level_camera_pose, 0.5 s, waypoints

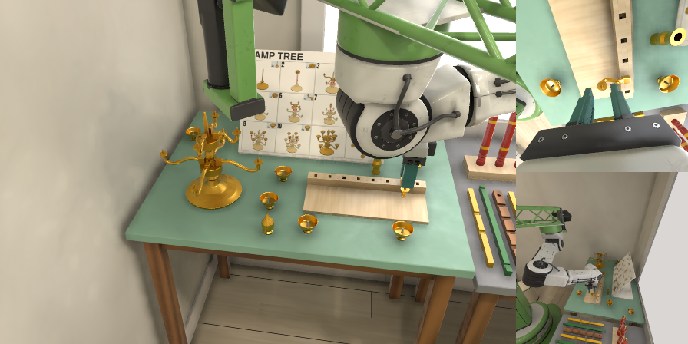R 330 677 888, 1 100 4, 19 -4 98, 32. Base. Camera 765, -2 59 81, 100 4 0
R583669472501600504519496598032 B500500500

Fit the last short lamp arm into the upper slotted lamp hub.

R583677473502600504520496598032
